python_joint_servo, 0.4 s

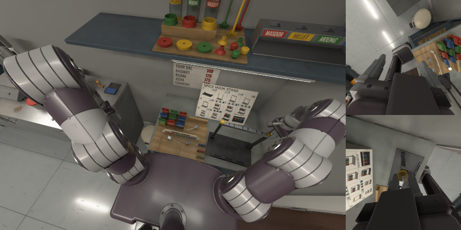R joints 37 42 25 71 1 41 27, 440 -472 283, 1 1 -100, -91 -42 -1, 27. L joints 50 3 29 115 0 34 -1, 254 422 392, 0 1 -100, 76 -65 0, 94. Torso joints 970. Base. Camera 10 17 982, 52 13 -85, 24 -97 0
right.servo_j([0.650, 0.741, 0.445, 1.239, 0.023, 0.711, 0.472])
right.gripper.move(0.027)
left.servo_j([0.879, 0.045, 0.500, 2.001, -0.003, 0.587, -0.013])
left.gripper.move(0.094)
torso.move(0.970)
base.move(0.000, 0.000, 0.000)

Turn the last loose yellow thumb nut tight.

right.servo_j([0.652, 0.738, 0.445, 1.243, 0.011, 0.708, 1.232])
right.gripper.move(0.000)
left.servo_j([0.882, 0.039, 0.501, 2.006, -0.001, 0.585, -0.017])
